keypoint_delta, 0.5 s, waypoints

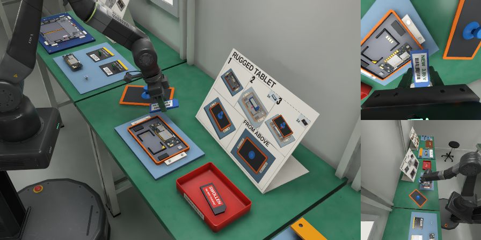R -68 792 1015, 23 97 8, -5 -7 100, 43. Base. Camera 887, -1 65 76, 100 1 0

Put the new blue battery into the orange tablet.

R494509433426504505490508468 B500500500
